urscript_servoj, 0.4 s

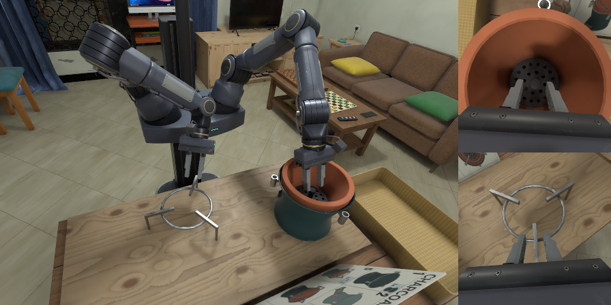R joints 2 50 38 124 78 -76 137, 445 -115 953, 53 -33 -78, -52 -85 1, 30. L joints 6 45 13 79 134 -42 30, 645 208 986, 38 1 -92, 1 -100 0, 40. Torso joints 575. Base. Camera 998 -257 1526, -69 33 -64, 39 92 5
servoj([0.0289, 0.8784, 0.6549, 2.1575, 1.3627, -1.3256, 2.3835]) # right
rq_move(184) # right
servoj([0.1036, 0.7934, 0.2306, 1.3806, 2.3345, -0.7302, 0.5216]) # left
rq_move(162) # left
set_torso([0.575])
set_base([0.000, 0.000, 0.0000])

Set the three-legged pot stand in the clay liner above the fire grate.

servoj([0.0711, 0.9650, 0.5691, 2.1063, 1.2324, -1.2735, 2.3994]) # right
servoj([0.1077, 0.4965, 0.2345, 1.6588, 2.3025, -0.6541, 0.6133]) # left
set_base([0.000, 0.000, -0.0001])
